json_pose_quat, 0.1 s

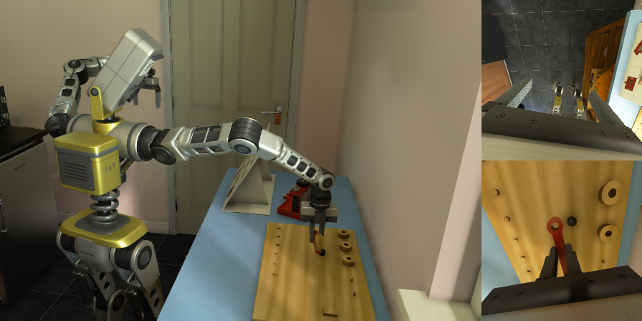R 160 -700 949, -1 0 -100, 34 -94 0, 16. L 497 179 1227, 0 0 -100, 0 -100 0, 110. Base. Camera -961 -894 1626, 87 36 -35, 39 -92 3
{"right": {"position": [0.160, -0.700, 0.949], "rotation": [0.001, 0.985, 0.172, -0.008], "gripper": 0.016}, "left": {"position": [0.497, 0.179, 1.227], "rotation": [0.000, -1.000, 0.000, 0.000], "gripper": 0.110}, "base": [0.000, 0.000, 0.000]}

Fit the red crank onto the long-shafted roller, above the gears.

{"right": {"position": [0.208, -0.681, 0.964], "rotation": [0.000, 0.991, 0.137, -0.003], "gripper": 0.000}}
